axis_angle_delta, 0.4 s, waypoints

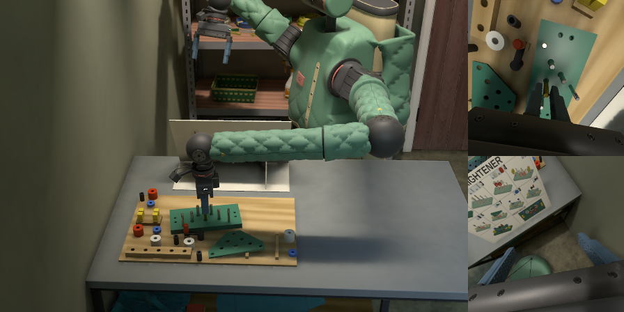R 550 -21 329, 33 27 -90, 64 -77 0, 110. L 792 454 72, 0 0 -100, -33 -95 0, 15. Base. Camera 1322 1781 1140, -36 -77 -53, -90 44 -2

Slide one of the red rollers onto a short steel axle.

right position: 0.0 0.0 0.0
left position: 0.9 -0.3 3.6
base: 0.0 0.0 0.0
